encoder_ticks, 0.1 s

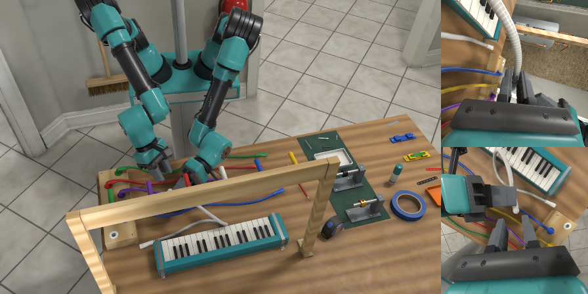R joints -14 41 92 -10 29 -32, 722 -103 202, 33 32 -89, 77 -64 5, 28. L joints -16 55 102 -35 -39 -93, 758 -55 145, 65 -70 -29, 17 -24 96, 13. Camera 1560 -30 1228, -67 9 -74, 13 99 0
1885,2510,3096,1933,2381,1685,28,1868,2671,3214,1651,1601,989,13

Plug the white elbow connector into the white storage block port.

1883,2543,3046,1934,2465,1683,28,1868,2671,3213,1650,1602,990,0
